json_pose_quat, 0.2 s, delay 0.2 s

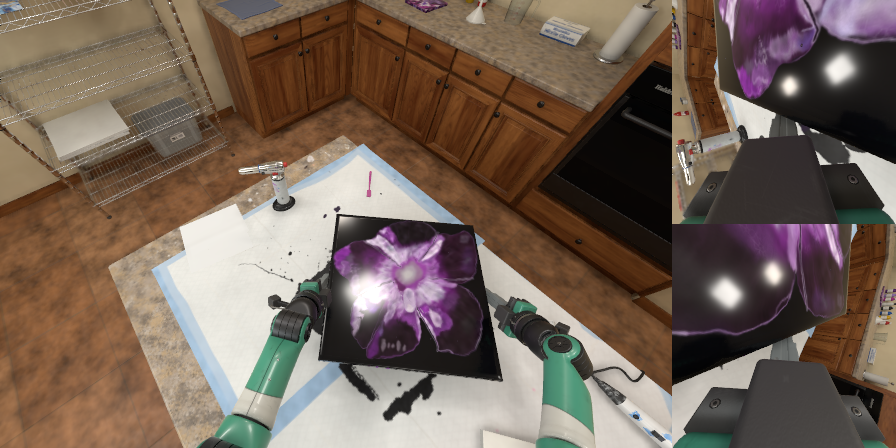R 518 -393 1005, 72 9 -68, 68 -25 69, 0. L 558 26 1002, 68 -24 -69, -72 -11 -68, 0. Base. Head 0 57. Camera 269 0 1730, 54 0 -84, 0 -100 0
{"right": {"position": [0.518, -0.393, 1.005], "rotation": [0.209, 0.715, 0.575, 0.339], "gripper": 0.000}, "left": {"position": [0.558, 0.026, 1.002], "rotation": [0.168, -0.654, 0.645, -0.358], "gripper": 0.000}, "base": [0.000, 0.000, 0.000], "head": [0.000, 1.001]}

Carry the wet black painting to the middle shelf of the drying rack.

{"right": {"position": [0.518, -0.385, 1.009], "rotation": [0.201, 0.713, 0.577, 0.344]}, "left": {"position": [0.559, 0.019, 1.009], "rotation": [0.165, -0.652, 0.645, -0.363]}}
